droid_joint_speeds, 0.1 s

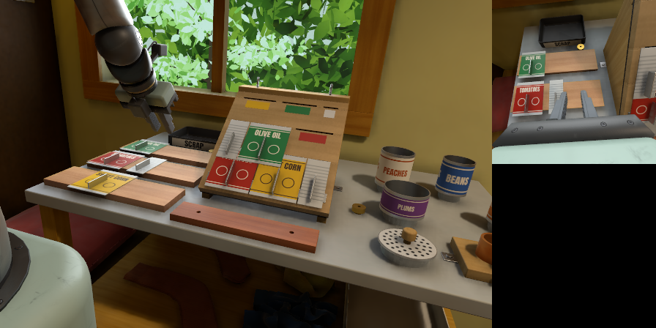R joints -37 39 -23 116 -5 -7 28, 607 143 131, 60 0 -80, 0 -100 0, 26. Torso joints 576. Base. Camera -46 -257 326, 90 27 -34, 31 -95 6

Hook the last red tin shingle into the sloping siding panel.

[-0.10, 0.23, 0.24, -0.58, 0.14, 0.75, 0.08, 0.77, 0.000, 0.000, 0.000, 0.00]
